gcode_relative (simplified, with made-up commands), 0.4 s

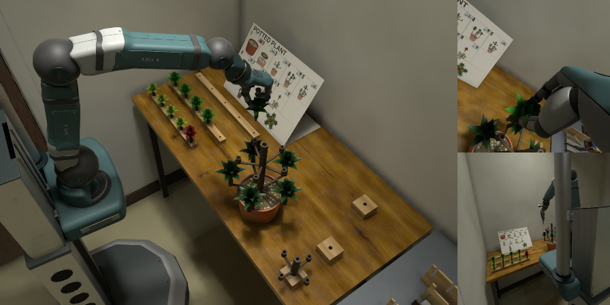R 574 -83 1151, 0 -4 -100, 99 -13 1, 10, tips 16 30 124, 15 65 125, 6 45 63. Base. Camera 104 -806 1976, 29 56 -77, 88 -47 0

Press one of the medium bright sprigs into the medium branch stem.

G91 G1 X0.3 Y-89.4 Z27.6 A0.2 B-0.2 C-9.5 S0.0
